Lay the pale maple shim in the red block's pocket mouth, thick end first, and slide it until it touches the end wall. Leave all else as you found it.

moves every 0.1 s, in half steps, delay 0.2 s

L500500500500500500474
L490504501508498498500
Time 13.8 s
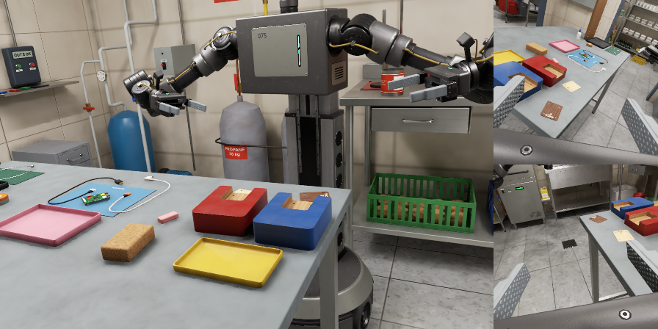C518 R452555562578520441442488419110e399561663 L581540480401515495494491599110e663549544

L475508502518496492500
L455516504531490486500
L437524508544484481500
L427528509552480479500
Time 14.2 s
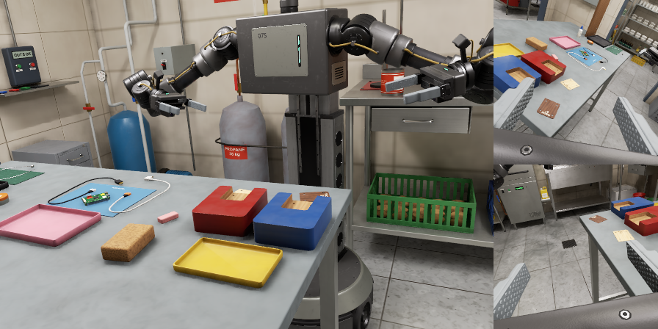C518 R452555562578520441442488419110e400561663 L577542480402521494490480597084e662549542

L425528508554476478500
L423530508554474478500
L423532508554470478500
L427528507548470480500
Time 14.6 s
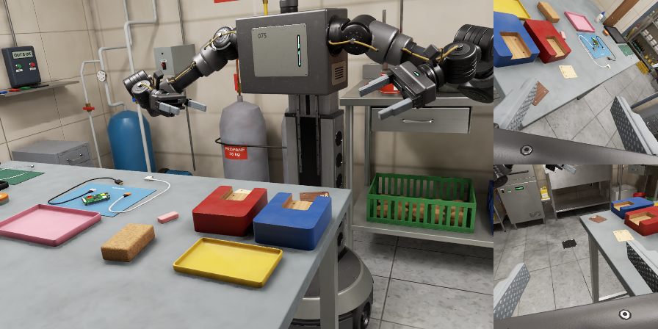C518 R452555562578520441442488419110e400561663 L564547482407536490473453584084e660547537

L435524507541470484500
L444522508535472486500e477452451
L449524506534472487500e462484449
L451524504532472488500e439514442
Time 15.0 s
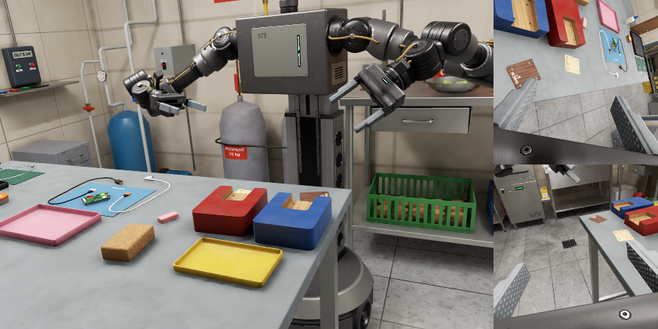C518 R451555562578520441442488419110e400561663 L549553483415552486451435558084e658536527

L447524505532470488482e421534440
L437528506535464486500e404528431
L427532507537458486500e393506425
L421536509539454483500e388486423
